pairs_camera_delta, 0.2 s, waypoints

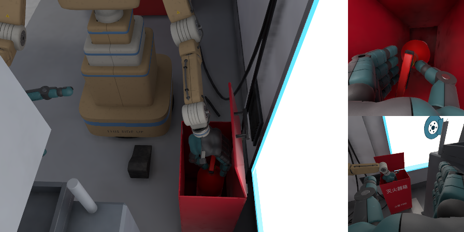R -363 2 880, 95 28 -16, -33 83 -45, 156, tips 0 -96 181, 43 93 184, 14 93 184, -14 93 184, -43 93 184. L 153 182 1163, 32 71 63, -94 16 30, 44, tips 0 38 179, 43 -31 183, 14 -31 183, -14 -31 183, -43 -31 183. Camera 1503, -5 -58 -81

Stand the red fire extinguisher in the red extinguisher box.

R: position x=+0 y=+0 z=+0 rotation rx=-0.1 ry=+0.0 rz=+0.0 | L: position x=+0 y=-1 z=+5 rotation rx=+0.5 ry=-0.2 rz=+0.1 grip=+3 thumb thumb_x=+0 thumb_y=+1 thumb_z=+1 index index_x=+0 index_y=+2 index_z=+1 middle middle_x=+0 middle_y=+2 middle_z=+1 ring ring_x=+0 ring_y=+2 ring_z=+1 little little_x=+0 little_y=+2 little_z=+1
